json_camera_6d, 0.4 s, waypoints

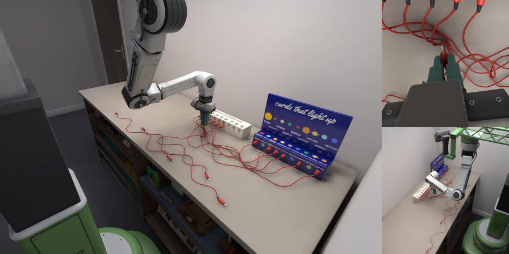R 73 -24 1043, 0 87 50, 84 27 -47, 10. Base. Camera 576, 0 -87 -50
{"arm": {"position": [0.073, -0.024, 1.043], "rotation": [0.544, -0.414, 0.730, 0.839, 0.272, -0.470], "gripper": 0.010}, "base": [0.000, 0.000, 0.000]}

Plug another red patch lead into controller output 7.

{"arm": {"position": [0.157, 0.001, 1.038], "rotation": [0.737, -0.338, 0.585, 0.676, 0.366, -0.640], "gripper": 0.000}, "base": [0.000, 0.000, 0.000]}
